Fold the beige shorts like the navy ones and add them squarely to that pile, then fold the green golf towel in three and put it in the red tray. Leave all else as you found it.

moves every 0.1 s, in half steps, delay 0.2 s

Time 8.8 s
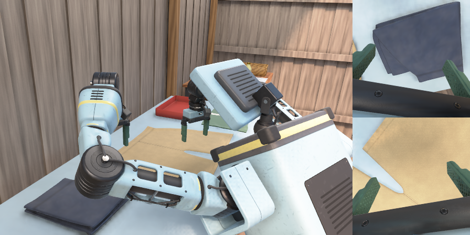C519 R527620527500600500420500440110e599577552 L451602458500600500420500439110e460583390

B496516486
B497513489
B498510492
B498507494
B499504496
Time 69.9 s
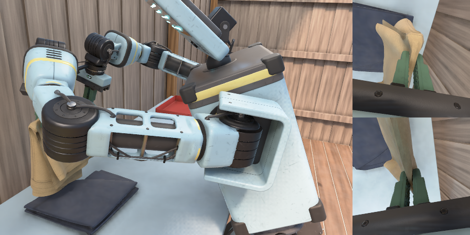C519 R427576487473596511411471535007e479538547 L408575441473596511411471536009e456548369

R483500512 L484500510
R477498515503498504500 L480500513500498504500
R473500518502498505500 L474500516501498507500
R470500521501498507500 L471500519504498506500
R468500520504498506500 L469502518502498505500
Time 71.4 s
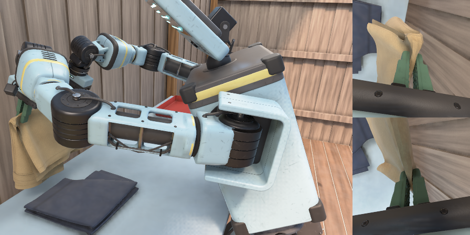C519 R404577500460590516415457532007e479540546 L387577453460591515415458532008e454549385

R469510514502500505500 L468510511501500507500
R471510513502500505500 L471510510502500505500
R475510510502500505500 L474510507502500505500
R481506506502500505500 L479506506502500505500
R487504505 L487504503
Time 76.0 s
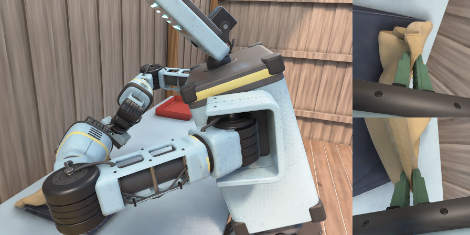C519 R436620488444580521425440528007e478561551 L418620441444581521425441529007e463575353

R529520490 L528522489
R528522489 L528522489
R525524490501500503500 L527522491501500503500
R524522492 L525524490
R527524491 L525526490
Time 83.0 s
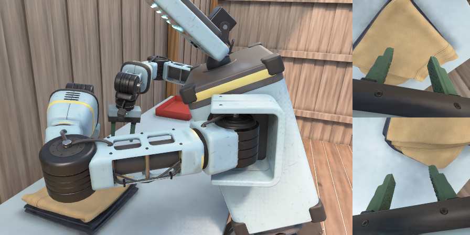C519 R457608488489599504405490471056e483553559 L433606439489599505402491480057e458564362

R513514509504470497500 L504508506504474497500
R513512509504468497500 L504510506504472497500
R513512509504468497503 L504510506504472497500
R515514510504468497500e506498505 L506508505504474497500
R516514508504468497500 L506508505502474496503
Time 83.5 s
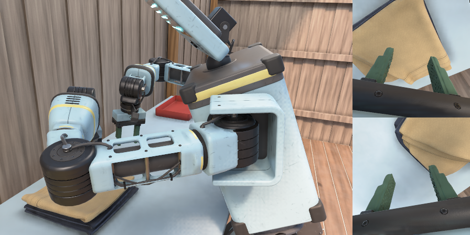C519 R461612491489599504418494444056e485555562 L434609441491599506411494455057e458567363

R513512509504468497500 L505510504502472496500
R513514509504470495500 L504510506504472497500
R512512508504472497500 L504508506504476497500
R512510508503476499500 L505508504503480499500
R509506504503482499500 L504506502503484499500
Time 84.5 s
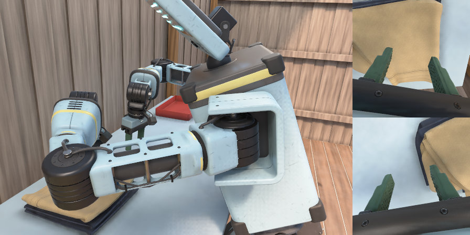C519 R466617494491599505449500414059e488557566 L436612443493600507433500426060e458570365

R497502505500496500500 L489502508501496503494
R494504513501490503500 L477502520504492506481
R492508521502486505500 L466504532505488507500
R491510527504482506500 L456504541506484510484
R488512530503476508500 L448510548507482512500e490498539
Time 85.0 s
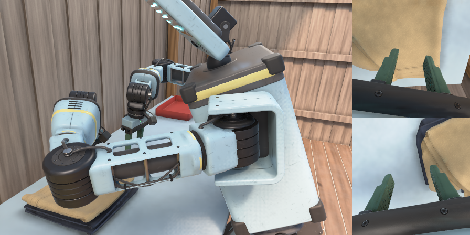C519 R465618497489599506455500411059e490557568 L432613447489599508438500422041e457571368

R486516533502472510500 L444514550507480512487
R488520534502472510500 L444518550507480512500
R488520534502472510500 L448522548507482512494
R488520534503472508500 L451528545507484512500
R489522532503472508500 L454528544507486512495
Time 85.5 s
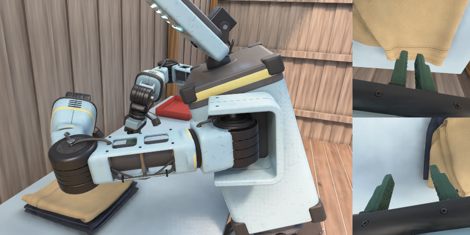C519 R462623506479598504479499402059e497559576 L417617461476596512453499412005e455572381

R487524531500472509500e534504526 L459530542505488512500
R489524532500472509500 L463534540505490509500
R489524532500472509500 L466536537504494506500
R489526530500472509500 L470540534502496505500
R489526526499476506500 L474542530502496505500
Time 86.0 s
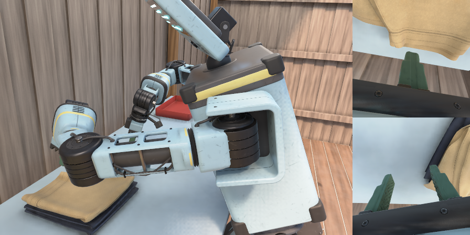C519 R459629515471596498506500400059e507561584 L406626472467594513462500407000e455577394

R494526522499478506500 L481542524502498505500
R495520515499484506500 L488534516
R497514510498490504500 L493528510501500503500
R497506505499494502500 L496520507
L500518504
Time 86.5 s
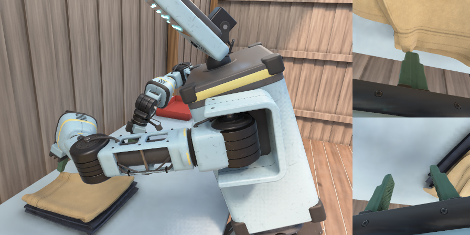C519 R457635520467594492523500403059e514564587 L401635478464592514464500407000e457581401

L503516504e502500505
R500500500 L503516504
L500514504
L503518504
L503514504
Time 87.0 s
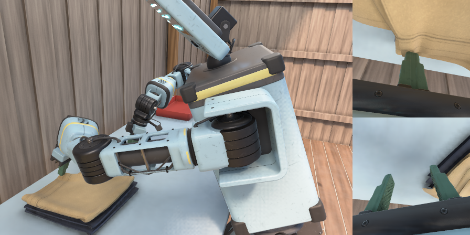C519 R457636520466594492525500403059e515564588 L401640479464592514464500407000e458583404

L503514504
L502516505
L500516504
hold
hold
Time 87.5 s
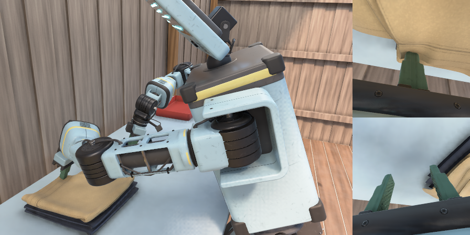C519 R457636520466594492525500403059e515564588 L402644481463592514464500407000e459585405

L500504500
R504498497501500498500 L500500500
R509492491 L500492500
R516486481499500497497 L503484499500500500510
R525480472500500496497 L505474498500500500508
R531478464503500495500 L507466495500498500509
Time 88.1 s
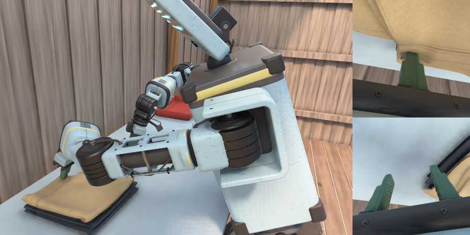C519 R458634519467594492525500403059e514563587 L402643481463592514464500407000e459584405

R535478457503500495500 L511460492
R535480455502500492496 L515460487501500498508
R537482456502500492500 L520460483499498497500
R538486454502500492500e459488471 L526462479499494497508e490478471
R536486453502500492500 L531462473500492496500
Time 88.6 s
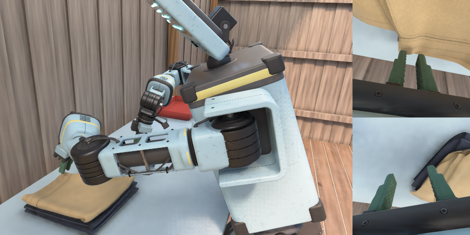C519 R466629509472596493525500403052e508562584 L405634479464592514465500406018e457581401

R535488452503500490496 L537462465498490495509
R534490454503500490500 L543462459497488492500
R532492458503500490500 L544468455497486492507
R528494460502500492500 L544472457497486492500
R523498467501500494500 L537478465499490493504
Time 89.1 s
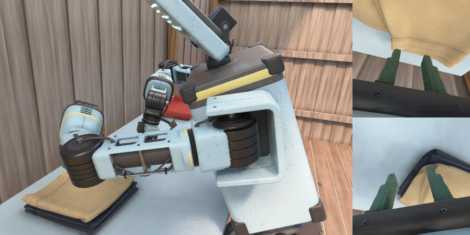C519 R476625496480598495525500403048e496560574 L414624470466594510472500404035e455576390

R518500478503500495500 L529484472498492495500
R511500487502500496497 L518492482498494495500
R503500495 L507496495
hold
hold
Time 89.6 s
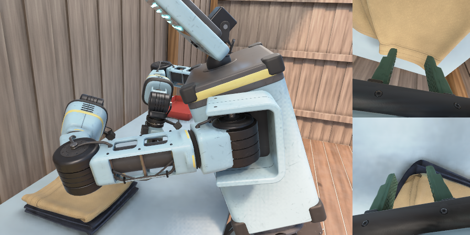C519 R482625488485599497525501403046e488560566 L423618461471595506482500402046e455575383

hold
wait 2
B500499500
B499497499
L500500500 B498494497
B497491496
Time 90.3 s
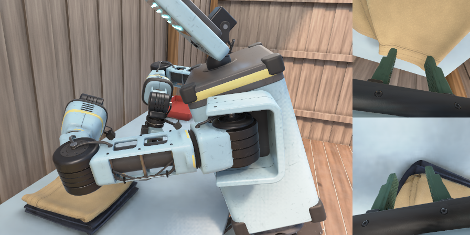C519 R481625488485599497525500403045e488560566 L423618461471596505482500402046e455575383

B497488495
B496485493
B495482492
B494479491
B493476490
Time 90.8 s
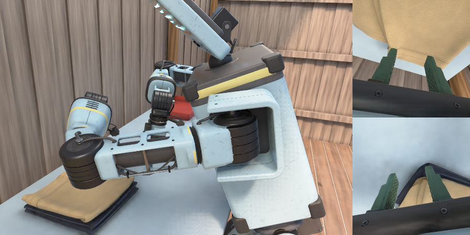C519 R484625495485599497523500403045e493560573 L426618468471596506480500402046e456575390

B493474489
B492472488
B492470487
B491469486
B490467485
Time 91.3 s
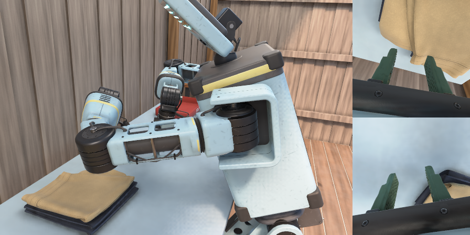C519 R492625511485599498519500402045e503560588 L432618487472596507476500403046e460575407

B490465484
B490464484
B489463484
B489462484
B489462483
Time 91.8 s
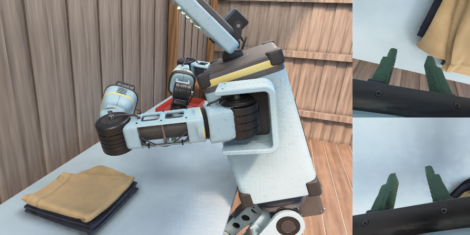C519 R504625532485599498514500401045e519560609 L443618512472596509470500404046e465575430

B489462483
B489462483
B489462483
B489462483
B489463484
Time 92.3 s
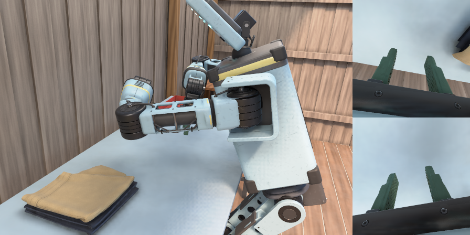C519 R520625558485599499506500400045e543560636 L457618542473596511464500407046e475575462

B490464485
B490465485
B491467485
B491469486
B492471487
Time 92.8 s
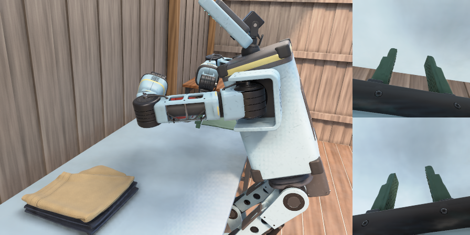C519 R535625579485599500500500400045e563560655 L472618567473596512458500409046e485575486

B492472488
B493474489
B493477490
B494480491
B495483492
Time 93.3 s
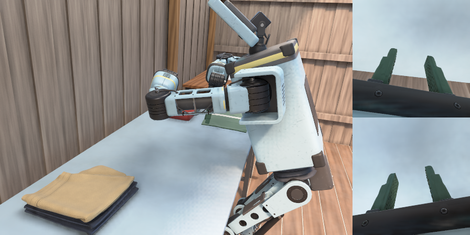C519 R548625595485599501496500400045e579560669 L484618586474596513454500411046e493575503

B496486494
B497488495
B498491496
B499494497
hold
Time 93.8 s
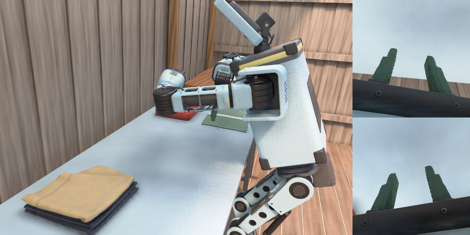C519 R555625603485599501493500400045e586560675 L491618595474596514452500412046e496575511

B500499500
B500497499
B500493497
B501490496
B502487495
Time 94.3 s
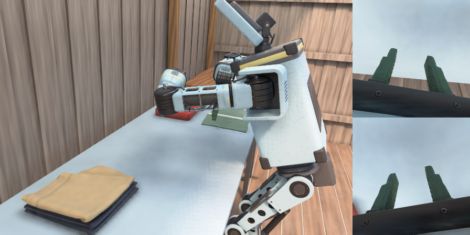C519 R556625605485599502492501400045e588560677 L492618598475596514451500413046e498575514

B502484493
B502481492
B502479491
B503477490
B503474489
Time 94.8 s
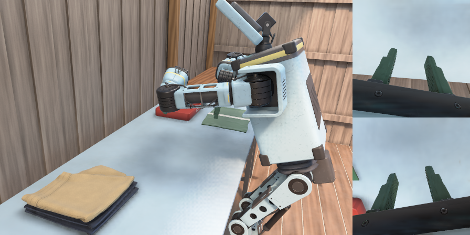C519 R561625615485599502490500401045e595560687 L497618609475596515449500414046e500575526

B503472488
B503470488
B503468487
B504467486
B504466485
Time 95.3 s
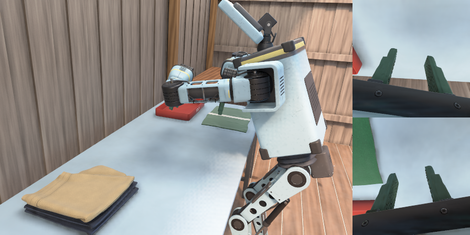C519 R569625630485599503486500401045e605560699 L504618627476596516445500416046e504575542

B504464485
B504463484
B504462484
B504461484
B504461484
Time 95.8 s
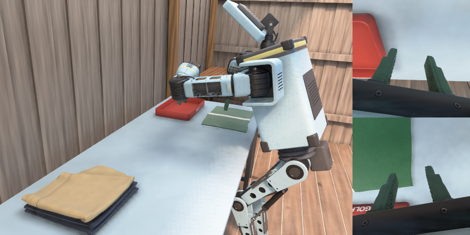C519 R581625651485599503480500402045e621560718 L516618651476596517441500419046e511575567

B504461483
B504462483
B504462484
B504463485
B504464485
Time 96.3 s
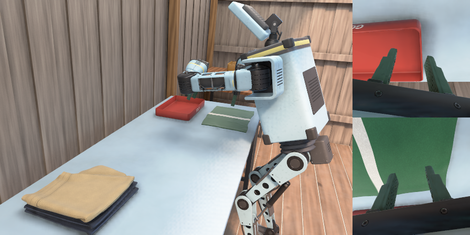C519 R597625675486599504473500404045e644560741 L533618681478596519435500424046e523575599

B504464485
B504465485
B504468486
B503469487
B503471488
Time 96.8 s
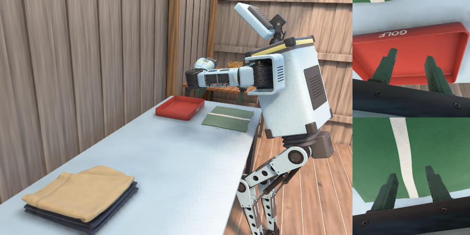C519 R610625693486599505468500405045e658560755 L547618702479596520431500427046e531575619

B503474489
B503476490
B503478491
B502480492
B502483493
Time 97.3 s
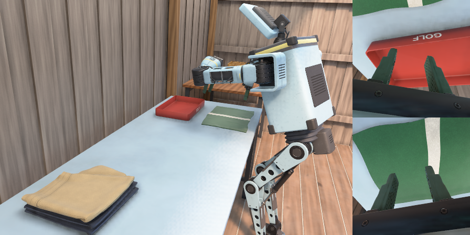C519 R623625708486599506464500407045e673560768 L559618719480596521428500431046e540575637

B501486494
B501489495
B501492496
B501495498
hold
